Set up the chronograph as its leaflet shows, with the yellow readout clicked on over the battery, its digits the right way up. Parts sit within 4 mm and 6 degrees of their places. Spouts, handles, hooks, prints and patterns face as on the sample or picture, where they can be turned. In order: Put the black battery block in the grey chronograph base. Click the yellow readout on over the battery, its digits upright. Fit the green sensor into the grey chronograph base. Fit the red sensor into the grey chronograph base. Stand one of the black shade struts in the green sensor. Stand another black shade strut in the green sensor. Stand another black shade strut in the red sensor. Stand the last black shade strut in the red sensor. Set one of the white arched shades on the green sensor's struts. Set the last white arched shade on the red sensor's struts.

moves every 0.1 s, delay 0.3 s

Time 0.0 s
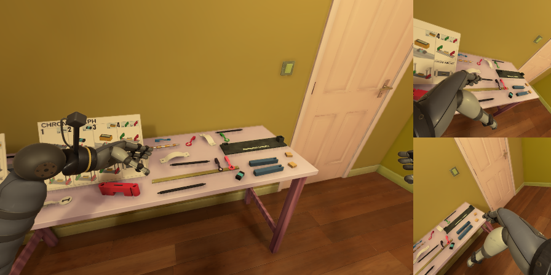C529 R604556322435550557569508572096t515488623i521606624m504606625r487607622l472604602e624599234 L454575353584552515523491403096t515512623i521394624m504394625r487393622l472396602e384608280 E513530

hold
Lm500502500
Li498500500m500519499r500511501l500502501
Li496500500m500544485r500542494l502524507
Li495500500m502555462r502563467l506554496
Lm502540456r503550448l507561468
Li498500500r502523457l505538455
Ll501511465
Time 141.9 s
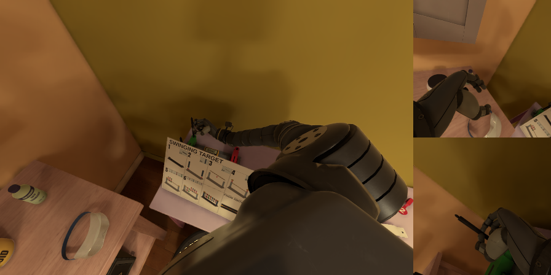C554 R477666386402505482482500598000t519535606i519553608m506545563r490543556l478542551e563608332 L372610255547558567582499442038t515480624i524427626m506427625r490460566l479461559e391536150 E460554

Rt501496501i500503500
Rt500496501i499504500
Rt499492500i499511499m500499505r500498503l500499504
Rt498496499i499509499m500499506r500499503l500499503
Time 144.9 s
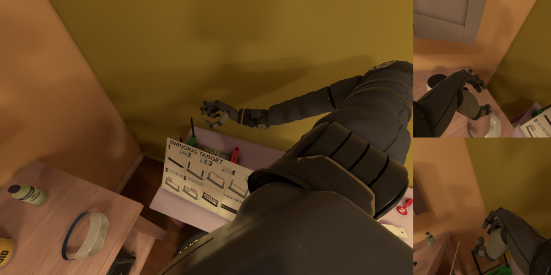C554 R493619360414541471454458578012t518528607i518566608m506544574r490540566l478539560e597559332 L372610255547558567582499442038t515480624i524427626m506427625r490460566l479461559e390536149 E460554

R480482489502486504500
R484487493502490503500
R490492496501494502500
R496497498
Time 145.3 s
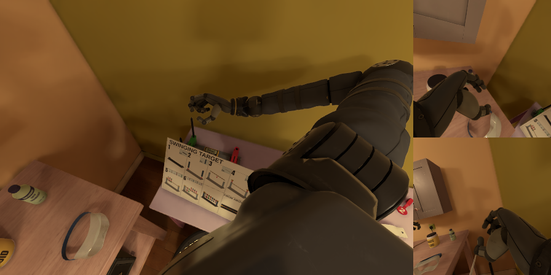C554 R484608352421539453438452562012t518528607i518566608m506544574r490540566l478539560e596561333 L372610255547558567582499443038t515480624i524427626m506427625r490460566l479461559e390536149 E460554

hold
R500500500
hold
hold
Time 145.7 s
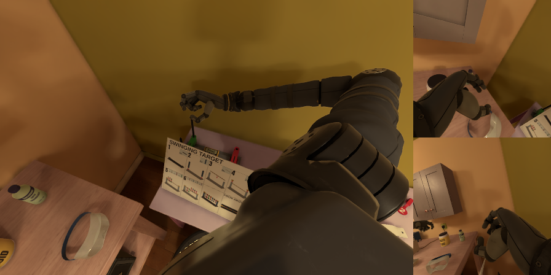C554 R479604350426538445434449554012t518528607i518566608m506544574r490540566l478539560e594565334 L372610255547558567582499443038t515480624i524427626m506427625r490460566l479461559e391536149 E460554

B496500501
B489500502
B482500503
B475500505
B467500507
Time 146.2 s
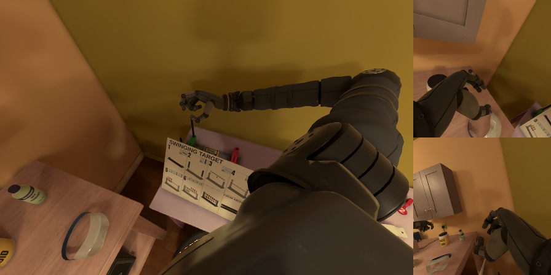C554 R479604350425538445434449555012t518528607i518566608m506544574r490540566l478539560e595565333 L372610255547558567582499442038t515480624i524427626m506427625r490460566l479461559e391536149 E460554

B460500508
B455500508
B450500509
B444499510
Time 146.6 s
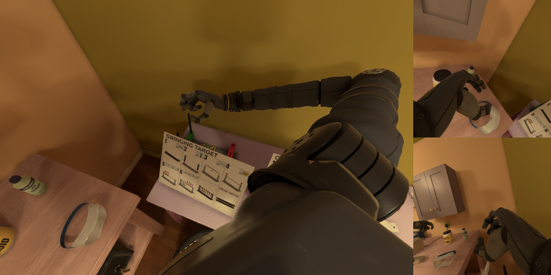C554 R479604350425538445434449555012t518528607i518566608m506544574r490540566l478539560e595565333 L372610255547558567582499442038t515480624i524427626m506427625r490460566l479461559e391536149 E460554

B440499511
B436499511
B433499510
B431499511
